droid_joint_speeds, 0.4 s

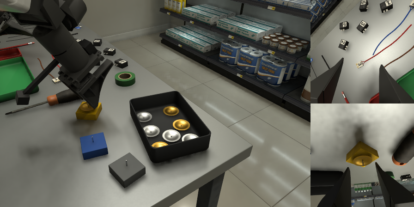R joints 38 -4 128 30 103 24, 317 -125 894, 47 9 -88, -19 98 0, 53. L joints -29 -42 149 39 66 103, 307 313 965, 64 -11 -76, -66 -60 -46, 75. Camera 181 -630 1227, 45 69 -57, 83 -55 0

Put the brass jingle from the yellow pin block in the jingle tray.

[0.00, 0.01, 0.01, -0.06, 0.00, 0.00, 0.29, 0.00, 0.00, 0.00, 0.00, 0.00, 0.00, 0.00]
